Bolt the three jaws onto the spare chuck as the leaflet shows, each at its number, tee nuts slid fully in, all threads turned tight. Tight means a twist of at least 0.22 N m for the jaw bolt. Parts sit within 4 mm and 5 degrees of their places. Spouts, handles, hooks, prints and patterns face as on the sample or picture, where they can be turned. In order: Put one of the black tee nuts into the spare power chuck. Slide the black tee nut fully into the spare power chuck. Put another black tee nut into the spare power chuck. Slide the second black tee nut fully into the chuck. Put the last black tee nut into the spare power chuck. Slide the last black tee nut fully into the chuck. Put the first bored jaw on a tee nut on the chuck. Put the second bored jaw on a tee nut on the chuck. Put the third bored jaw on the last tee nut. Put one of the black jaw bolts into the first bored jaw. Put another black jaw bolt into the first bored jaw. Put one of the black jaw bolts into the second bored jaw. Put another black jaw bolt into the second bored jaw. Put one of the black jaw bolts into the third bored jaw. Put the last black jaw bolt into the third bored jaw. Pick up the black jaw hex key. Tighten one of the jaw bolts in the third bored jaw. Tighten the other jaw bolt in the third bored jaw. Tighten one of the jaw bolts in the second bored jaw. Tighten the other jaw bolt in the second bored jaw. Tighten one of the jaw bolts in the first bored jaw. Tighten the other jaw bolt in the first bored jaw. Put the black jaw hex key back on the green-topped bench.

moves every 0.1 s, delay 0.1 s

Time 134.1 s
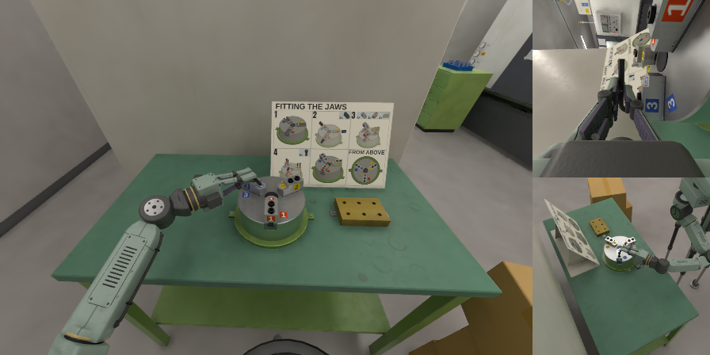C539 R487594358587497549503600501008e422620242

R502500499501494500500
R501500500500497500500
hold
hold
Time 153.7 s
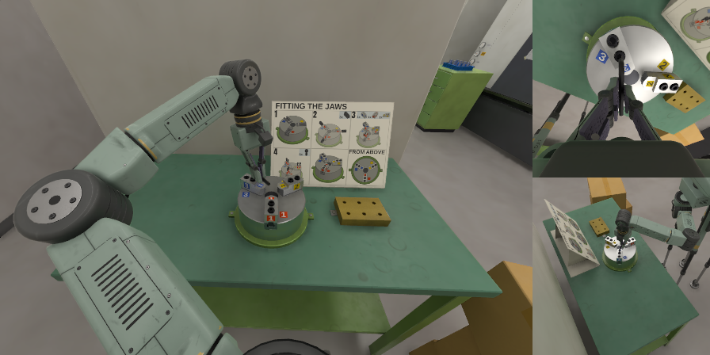C539 R495589357515599491584492554007e436556292

R499503500501500501500
R499504501501499504500
R501505501503496508500
R504506499505495510500
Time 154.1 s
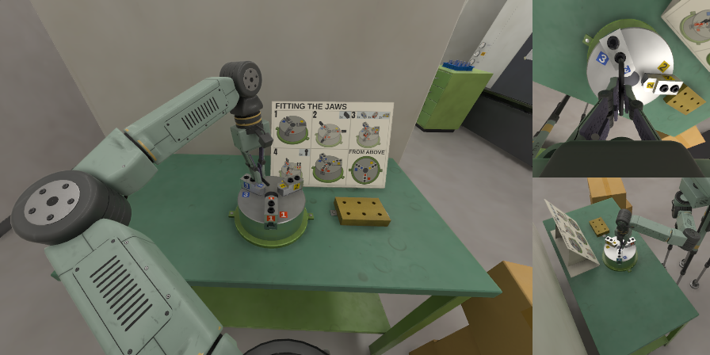C539 R495590357511599494583494555007e436555292

R502506497504503509500
R499505496502512505500
R500504498500506502500
R502504500499497500500
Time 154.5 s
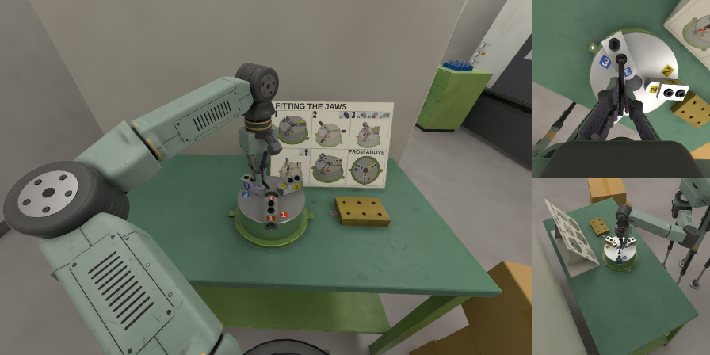C539 R496591356500600501586500550007e437552292

R502503501499495500500
hold
hold
R502504501499495499500
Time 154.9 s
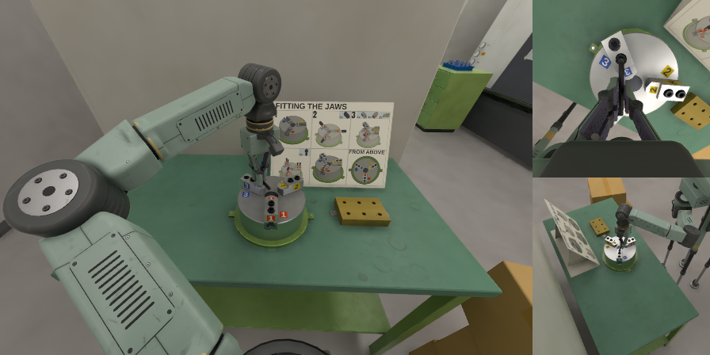C539 R496591356499600501585500553007e437552292

R503504502499490499500
R504504503499488499500
R504504503499488499500
R503504503499490499500
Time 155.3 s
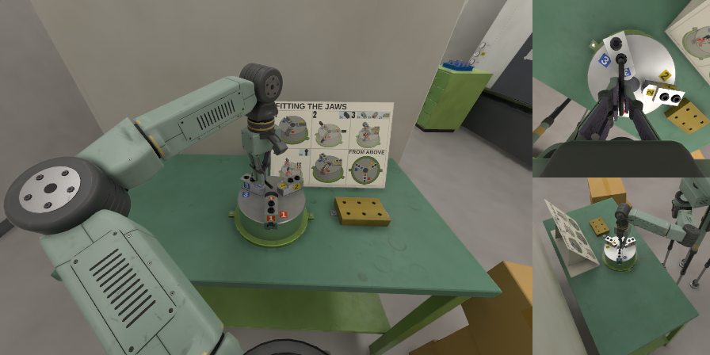C539 R497591357499600501576500565007e438550292

R502504502499494499500
R500504499499504499500
R497504497499514499500
R495504496499520499500e494506497
